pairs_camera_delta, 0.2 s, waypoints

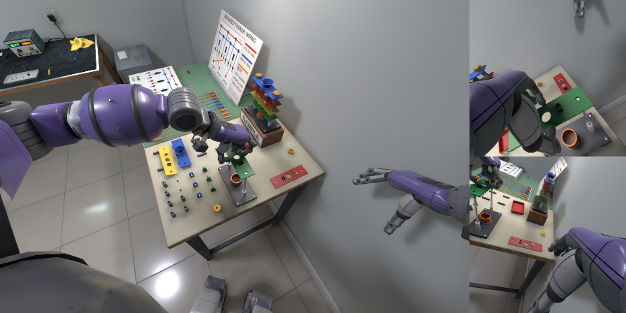R 322 109 420, -17 59 79, -16 -80 57, 96, tips 15 -12 123, 21 106 124, 4 106 125, -13 107 122. L 7 6 536, 5 66 75, -91 34 -24, 25, tips 16 -20 107, 17 -73 108, 6 -45 63, -10 -43 56. Base. Camera 606, 0 -58 -82

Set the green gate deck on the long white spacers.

R: position x=+0 y=+0 z=+0 thumb thumb_x=+0 thumb_y=+0 thumb_z=+0 index index_x=+0 index_y=+0 index_z=+0 ring ring_x=+0 ring_y=+0 ring_z=+0 | L: position x=+0 y=+3 z=+5 rotation rx=-0.2 ry=-0.3 rz=+0.0 grip=-16 thumb thumb_x=+0 thumb_y=-5 thumb_z=-1 index index_x=+1 index_y=+6 index_z=-2 middle middle_x=+0 middle_y=+0 middle_z=+0 ring ring_x=+0 ring_y=+0 ring_z=+0 | base forward=+0 left=+0 turn_left=+0.0
